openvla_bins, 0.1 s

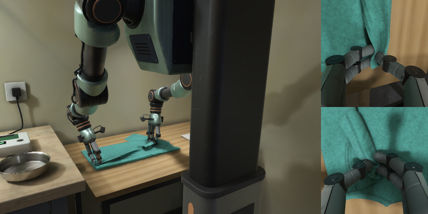R -36 179 1313, -7 100 1, -52 -5 86, 1, tips 0 -9 144, 12 8 146, -12 9 146. L -265 231 1091, 39 92 0, 48 -20 -85, 2, tips 0 9 144, 12 -8 146, -12 -11 145. Base. Camera 520, 1 -97 -24

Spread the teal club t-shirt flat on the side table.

127 128 131 131 128 130 62 128 128 128 128 128 128 128 128 128 127 128 130 130 128 131 61 128 128 128 128 128 128 128 128 128 128 128 128
